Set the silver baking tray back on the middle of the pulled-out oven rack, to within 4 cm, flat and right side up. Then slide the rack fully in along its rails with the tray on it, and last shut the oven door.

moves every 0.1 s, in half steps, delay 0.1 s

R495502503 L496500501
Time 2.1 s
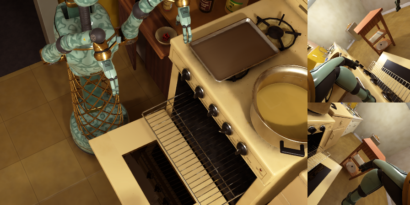C559 R477810458500600500536500407081t513490603i518589604m503590605e428800496 L546799515500600500464500593080t513510603i518411604m503411605e502793539

R495498503e504500499 L496496501
R496488501e506490499 L497486503e504488499
R496474501e506476499 L497472503e503474497
R497462503e508466500 L496460501e506464499
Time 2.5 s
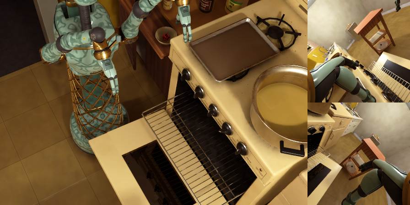C559 R477806458500600500537500407081t513490603i518589604m503590605e428797496 L546795515500600500463500593080t513510603i518411604m503411605e503790539

R495452503e528472506 L496450501e513460503
R495450503e537478508 L497448503e518462506
R497454503e526474504 L498452502e513462503
R496460501e506462499 L498458500e504458499
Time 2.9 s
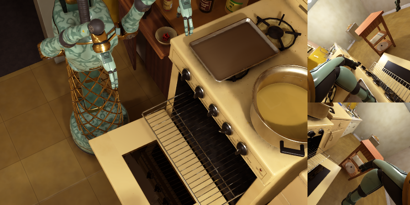C559 R477795458500600500537500407081t513490603i518589604m503590605e433790498 L546784515500600500464500593080t513510603i518411604m503411605e505780540

R494460501e502460498 L496458501e504460499
R492460502e502460498 L494458501e503460497
R494460501e502460500 L494458501e506460499
R497460503e502460498 L496458501e504460499
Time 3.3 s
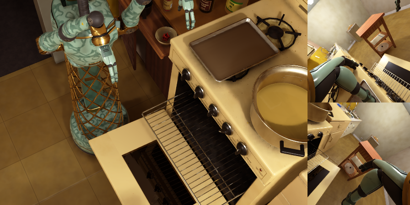C559 R477786458500600500537500407081t513490603i518589604m503590605e433781498 L546775515500600500464500593080t513510603i518411604m503411605e504771540

R497458503e504460499 L497456503e506460499
R495458503e502460500 L497456503e506458499
R495464503e484450493 L496462501e497458495
R495476503e462444486 L496474501e487460487
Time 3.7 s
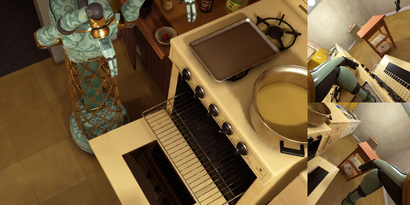C559 R477777458500600500536500407081t513490603i518589604m503590605e431770497 L547766515500600500463500593080t513510603i518411604m503411605e504761540

R492490502e475468491 L494488501e491478490
hold
hold
hold
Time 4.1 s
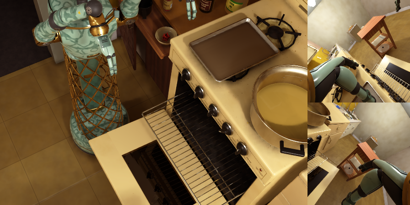C559 R477775458500600500536500407081t513490603i518589604m503590605e427766496 L546764515500600500464500593080t513510603i518411604m503411605e502758539

hold
R500516508505506495500 L493514504503506497500
R501532514512514489500t500502501i500498501m500497500 L486530503509514494500t500497501i500503501m500503500
R503550522521522485500t500510503i500494502 L481552504515524493500t500490503i500506502
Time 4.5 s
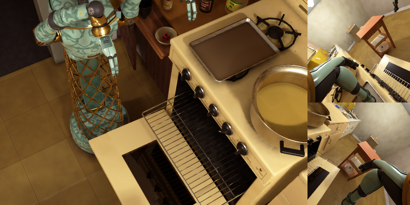C559 R479779459503600504532503405081t513490603i518589604m503589605e424764495 L546768515502600503468498595080t513510603i518411604m503411605e499758537

R508564527527528482500t500503501i500497501m500497500 L479570507520534489500t500497501i500503501m500503500
R515570529529530481500t500507501i500495501m500496500 L482578510524538488500t500495501i500504501m500502500
R519568530530530479500t500513502i500491502m500493500e484508477 L487580513524538488500t500485502i500511502m500507501
R523564530530530479500t500501500i500499500m500499500e490510476 L491580516524538488500t500497499i500502499m500505500
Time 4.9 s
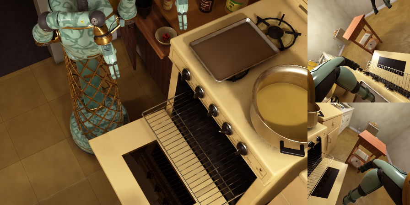C559 R483793466521595523512520403070t513499606i518580607m503584605e418764491 L543784517513598517494483598071t513502606i518420607m503415605e490759530

R523560530528530479500t500511501i500497500m500496500e493508479 L491578516524538486500t500499499m500505500
R523558528530530479500t500495498i500508498m500499500 L493576514522540487500i500493497m500504499
R522556526530530479500t500498499i500506498m500496500 L493574514524540488500t500499499i500499498m500505500
R524556523529530481500i500506498 L497570513524538488500t500497500i500504498m500505500e489508486
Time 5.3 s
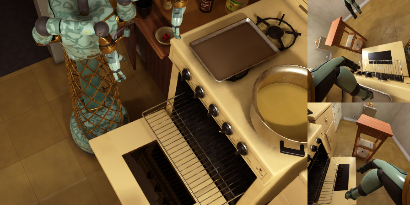C559 R489806472541584536495541409066t513501605i518579607m503581605e416765488 L543801521529592528520466592066t513500605i518421606m504422605e485761525

R527554520529532481500t500500499i500499498m500496500 L499570515522538489500t500493500i500499500m500503500e489502498
R529550520530532479500t500506500i500502499m500498500 L503568514522538487500t501479499i500509501m500508499e494500499
R529548520528530479500t501517500i500495501m500494500 L505566513524538486500t500496500i500504500m500505500e497504495
R529546518528530479500t500502500i500500499m500497500 L507566511524538488500i500505499m500502500e502504491
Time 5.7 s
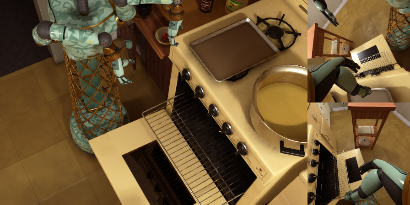C559 R497817476562567540483562423060t513506605i517580607m504577605e418768485 L545817524546583532540448575045t513486605i517427606m504429605e483762524

R530546514528530479500t500500499i500494499m500496500 L508564508522538489500t500493499i500503499m500505500e508506490
R529544510528530479500t500504499i500500499m500497500 L510562508522538487500t500499499i500499499m500503500e511508485
R528542508530530479500t501517498i500494501m500494500 L512560508522538487500t500497500i500504500m500505500e514510482
R528540508530530481500t500499500i500498499m500498500 L513558505522538489500t500501500i500505500m500504500e520510479
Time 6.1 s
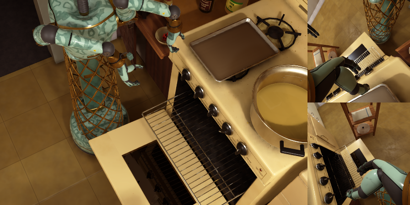C559 R505826478580547537479580444048t513513604i517576606m504572605e422771483 L548831525563572530554432551043t513486604i518429605m504432605e485763522

R528538506529530481500t500496500i500495499m500497500 L515558503524538488500t500497500m500505500e524512478
R527538502528530479500t500498500i500504499m500498500 L516556500522538487500i500505500m500505500
R527538500528530479500t500499500i500500499m500497500 L516552498520536487500t500496500i500505500m500504500
R526536498528530479500i500499500m500499500e536522504 L512540499516528490500i500505500
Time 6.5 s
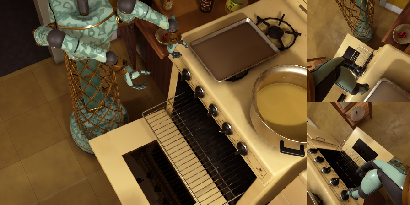C559 R513834478593527525481593468046t513512604i517574606m504569605e427775482 L553843525576561521557421522034t513483604i517435605m504438605e490766518

R526536496528532479500t500507500i500492500m500498500 L506526501511518493500t500494499i500505499
R523534493529532481500t500501500i500497500m500497500 L502510500505508497500t501482496i500512498m500506499
R521534491527528482500t500501500i500495500m500496500 L498502500t500496500i500504500m500502500
R514528491521524485500t500501500i500498500m500499500 Lt499505501i500498500m500499500
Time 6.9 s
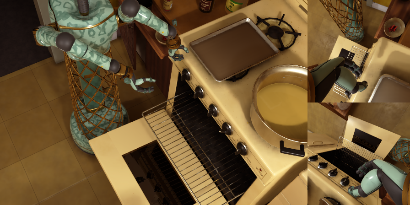C559 R519842476599509507491599492040t513514604i517568605m504566605e434781482 L555846524579558518557419512016t514472602i517445604m504442604e492767517

R508518492516518488500t500511498i500493499m500497499 Lt499510502i500494501m500497501
R503508497t500502500i500498500m500499500
R498502502502502498500t500497500
R497500503
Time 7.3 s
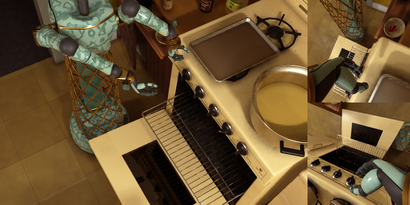C559 R521844474600504499496600500034t513518604i517564605m504564605e436784481 L554846524579558518557419513029t512481604i517439605m504439605e492767517

hold
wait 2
R495498503 L496498501
L495498503
R495498503
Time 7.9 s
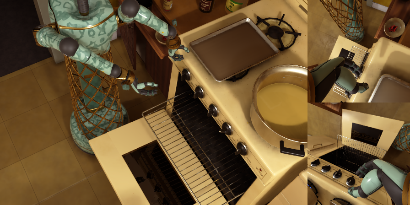C559 R520844474600504499496600500038t513514604i517565605m504564605e436784481 L554846524579558518557419513030t512482604i517439605m504439605e492767517

hold
L496500501
hold
L501500504t500501500
L510500508
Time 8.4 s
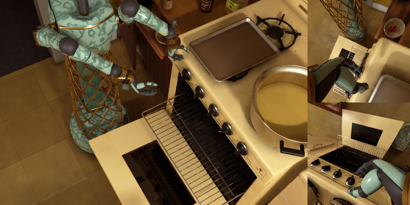C559 R520844474600504499496600500038t513514604i517565605m504564605e436784481 L554846524579558518557419513030t512482604i517439605m504439605e492767517

L519502512i500499500m500499500
L527502512500502500500
L529500512
L529500510
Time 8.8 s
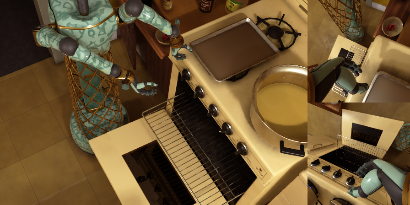C559 R520844474600504499496600500038t513514604i517565605m504564605e436784481 L560847527579558518557419512031t512482604i518438605m504438605e498767518

L529498510
L527498508
L527498508
L528500508
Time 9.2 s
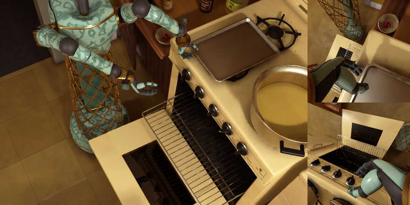C559 R520844474600504499496600500038t513514604i517565605m504564605e435784481 L567847528579558518557419512031t512482604i518438605m504438605e504768518

L527500508
L520498508
L513498505
hold
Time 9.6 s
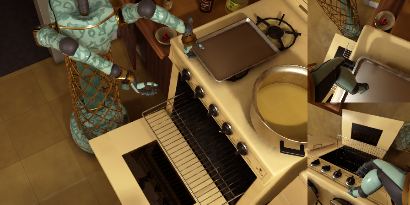C559 R520844474600504499496600500038t513514604i517565605m504564605e435784481 L573847530579558518557419512031t512482604i518438605m504438605e508770519

hold
hold
hold
L497498503500500492500m500501500
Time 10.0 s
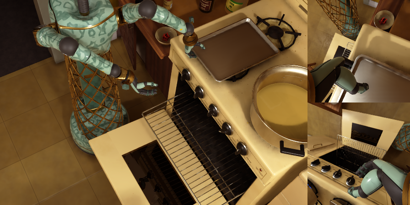C559 R520844474600504499496600500038t513514604i517565605m504564605e435784481 L573847530579558518557419512031t512482604i518438605m504438605e508770519

L497496503502500483500t501492499i500505499m500503499
L494492501505500476500t500497500i500503500m500504500
L494492499506500474500t500496500m500505500
L494490499506500472500t500497500i500498500m500504500
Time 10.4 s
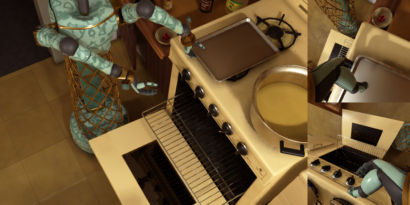C559 R520844474600504499496600500038t513514604i517565605m504564605e435784481 L573845530586546519545411510025t513478604i518441605m504441605e504769517

L494490501506500472500t500493500i500498500m500501500
L497492503506500472500t500496499i500504499m500503499
L497492503506500472500t501486495i500513497m500506497
L497494503504500483500t503475488i499521493m500511495
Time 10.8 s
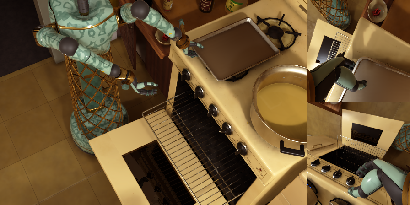C559 R520844474600504499496600500038t513514604i517565605m504564605e436784481 L573843530594526521525403506019t513473604i518441605m504442606e501769516

Lt504471484i499522491m500513495
Lt503480488i500515493m500508497e506502499
Lt503481490i500518493m500509498
L497498503501500496500i501518492m501510497e512498509
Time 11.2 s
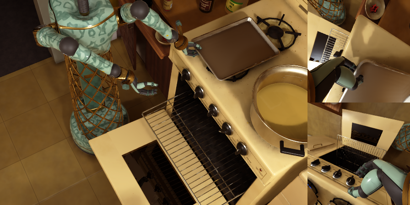C559 R520844474600504499496600500038t513514604i517565605m504564605e435784481 L573842530595521521521402504000t514460599i517451602m503449603e501768517

L497496503502500489500t503480489i497519492e518494516
L495496503501500487500t503477486i497519491m500511496
Lt504476486i500520491
L494500499501500496500
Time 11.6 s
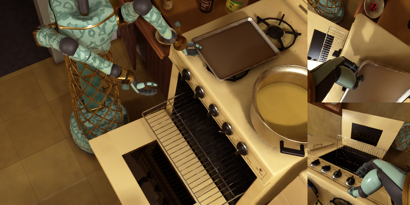C559 R520844474600504499496600500038t513514604i517565605m504564605e435784481 L573841530597515521515401503000t514462600i517452604m503451604e504766521

L487500497501500496500i500521490m501512495
L475500491502500491500
L461502484503500485500
L452504480502500483500
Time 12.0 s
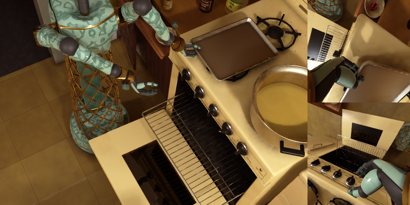C559 R520844474600504499496600500038t513514604i517565605m504564605e435784481 L570842528597511522511401502000t514462601i517452604m503451604e501767518

L448504479502500483500
L446504478503502485500e466520469
L441504477503502487500e473512482
L435504476502502491500e482504494
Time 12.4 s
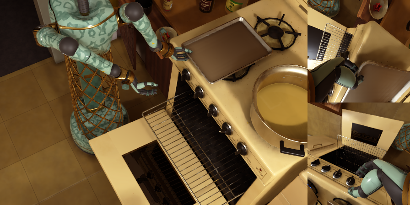C559 R520844474600504499496600500038t513514604i517565605m504564605e435784481 L558843523598501521501400500000t514462601i517452604m503451604e493769513

L429504475501504494500e488498501
L424502474499506496500e492498502
L424502472e498500500
L424502472500504498500e505504495
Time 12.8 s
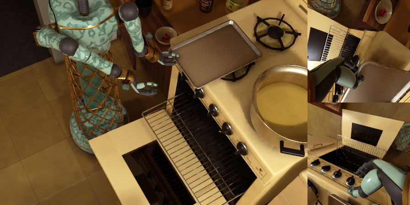C559 R520844474600504499496600500038t513514604i517565605m504564605e436784481 L543844517598498518498400500000t514462601i517452604m503451604e490768515

R496500501 L423502470500506498500e504508489
L428502473t503476486i500521489m501513494e494512485
L437502477499504496500e496516482
L451500483e498516484
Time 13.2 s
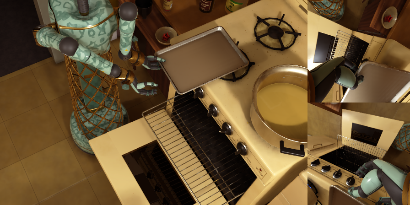C559 R520844474600504499496600500038t513514604i517565605m504564605e436784481 L527845510599498514499400500000t513462601i517452604m503451604e490770513

L469500489500502498500
L483500496
hold
L496498501501500496500
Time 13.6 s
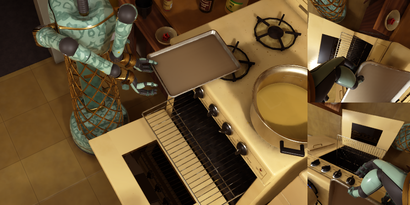C559 R520844474600504499496600500038t513514604i517565605m504564605e436784481 L521845508599499513499400500000t513462601i516452604m503451604e489770512

hold
hold
hold
hold
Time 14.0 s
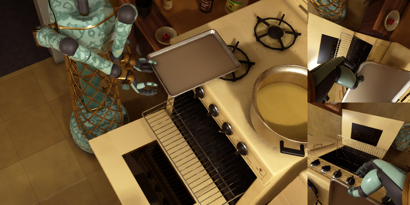C559 R520844474600504499496600500038t513514604i517565605m504564605e436784481 L521845508599498513498400499000t513462601i516452604m503451604e489771512

Re497512488
hold
Re495512487
L496498501499500494500
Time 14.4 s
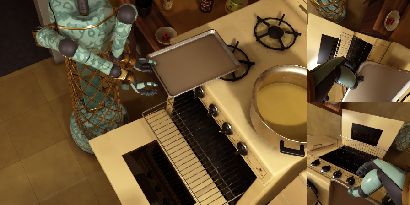C559 R520844474600504499496600500038t513514604i517565605m504564605e435785480 L521845508599498513498400499000t513462601i516452604m503451604e489771512

Re497512488
R497498503500500500500
Re495512489 L498498502
hold
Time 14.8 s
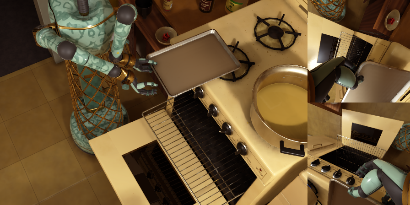C559 R520844474600504499496600500038t513514604i517565605m504564605e434786478 L521845508599497513497400500000t513462601i516452604m503451604e488771512

R496500501e494518485
Re491522479
Re489526478
Re486534474 Lt503477486m501513493
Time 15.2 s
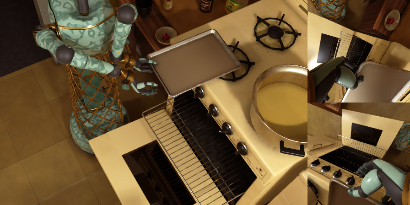C559 R520844474600504499496600500038t513514604i517565605m504564605e431791473 L522845508599497513497400500000t513462601i516452604m503451604e488771512

Re483550469
Re483562469
Re486568474
R497500505e490570482
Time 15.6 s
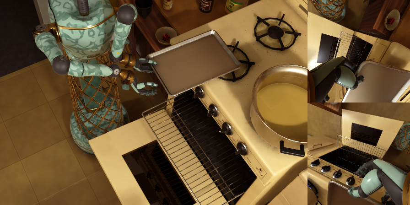C559 R520844474600504499496600500038t513514604i517565605m504564605e427803467 L521845508599497513497400500000t513462601i516452604m501452604e488771512

R505500505495502497500e503548495
R515500503491506496500e520526508
R526500504490506494500
R532498505492506494500
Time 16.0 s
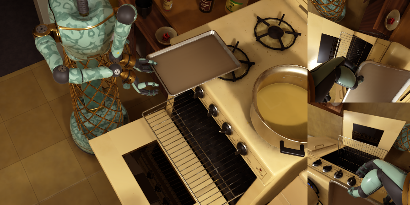C559 R523844474600502496498600496038t513514604i517565605m504564605e430810467 L521845508599498513497400500000t513462601i516452604m501452604e489771512

R532500505497502497500 Lt502477487m503513493
R531500501502498500500
R531500499508494500500
R529500502510492500500t500503500i500497500m500498500
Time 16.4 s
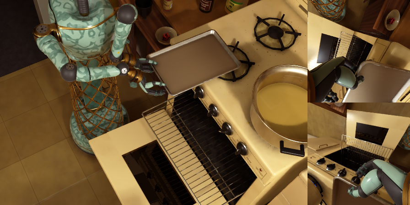C559 R531844474600501496499600495038t513514604i517565605m504564605e436811472 L522845508599498513497400500000t513462601i516452604m501452604e489771512

R523500503t500509499i500494499m500497499
R517500502504498499500t500503500i500497500m500497500
R513502503i500498500
R509504504t500508499i500494499m500496500
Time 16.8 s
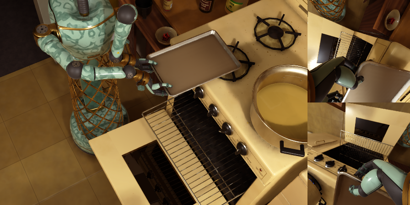C559 R537844474600501499499600500029t513519604i517561605m504562605e441812475 L522845508599497513497400500000t512462601i516452604m501452604e488771512

R503506503t500501500i500497500m500497500
R497506503t500503500i500496500m500495500
Rt500501501i500497501m500495500
Ri500496500m500495500
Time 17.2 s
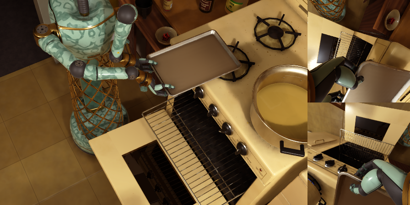C559 R539846474600501499499600500023t513522604i517557605m504557605e442814476 L522845508599497513497400500000t512462601i516452604m501452604e488771512

Rt500503500i500495500m500495500
Rt500504500i500495500m500495500
Rt500504500i500495500m500495500
Rt500504500i500495500m500495500
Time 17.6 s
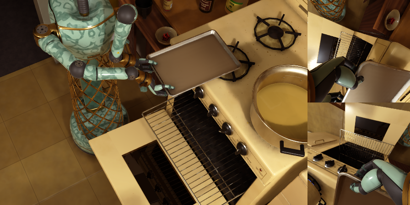C559 R539846474600501499499600500014t513525604i517551605m504551605e442814476 L521845508599497513497400500000t512462601i516452604m501452604e488771512

Rt499504500i500495500m500495500
Rt499504500i500495500m500495500 Lt502477487m503514492
Rt500504500i500494500m500495500
Rt500505500m500496500
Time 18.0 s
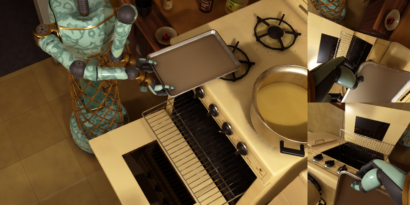C559 R539846474600501499499600500004t513529605i517546606m504545605e442813476 L522845508599497513497400500000t512462601i516452604m501452604e488771512

Rt501507498i500495498m500498499
Rt502521491i499486493m500494496
R493500506t505533481i498478487m500489493
R491500506t505534478i498476485m501488492
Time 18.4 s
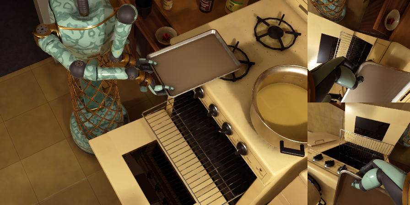C559 R539846474600501499499600500000t513532604i517543605m504544605e442813476 L522845508599497513497400500000t512462601i516452604m500452604e488771512

Rt505534479i498475485m501487492
hold
hold
hold
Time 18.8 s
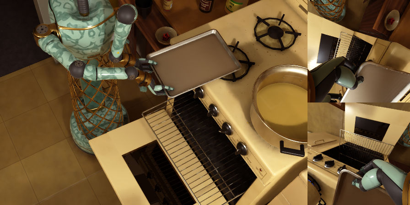C559 R539846474600501499499600500000t513533604i517543605m502543604e441813476 L521845508599497513497400500000t512462601i516452604m500452604e488771512

R487498497500502498500 L492498494500502498500
R476498485500506498500 L486498483500506498500
R457496467500510500500 L474496467500512498500e511508487
R441496450500514502500 L463494453500516498500t502477487m504515491e512512483
